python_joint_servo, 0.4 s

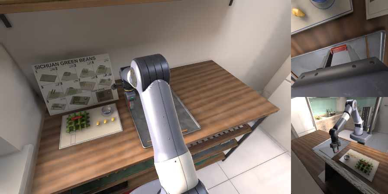R joints -4 52 65 0 62 93, 613 37 41, 0 -1 -100, 100 2 0, 50. Torso joints 505. Base. Camera 20 129 674, 68 -22 -70, -30 -95 0
arm.servo_j([-0.069, 0.911, 1.141, -0.006, 1.090, 1.621])
arm.gripper.move(0.050)
torso.move(0.505)
base.move(0.000, 0.000, 0.000)

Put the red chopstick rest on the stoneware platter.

arm.servo_j([-0.183, 0.806, 1.176, -0.006, 1.163, 1.735])
arm.gripper.move(0.044)
